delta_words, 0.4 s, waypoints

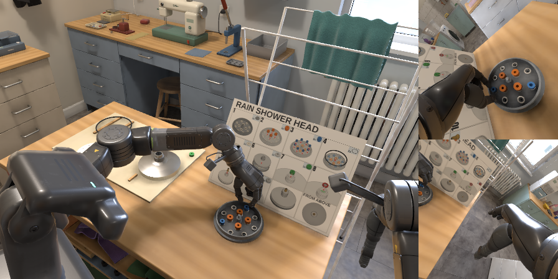R 330 494 372, 0 100 0, 55 0 84, 96, tips 15 -12 123, 21 106 124, 4 106 125, -13 107 122, -28 104 102. L 138 708 662, 0 100 0, -85 0 52, 9, tips 15 -30 125, 15 -64 126, 6 -44 74, -10 -40 66, -21 -39 60. Base. Camera 748, 2 58 81, 100 -3 0

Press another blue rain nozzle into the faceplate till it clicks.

R right 0 tipaway 0 L right 0 cw 1 close 9t500491500i501512500m500500499r500500500l499500499 B500500500
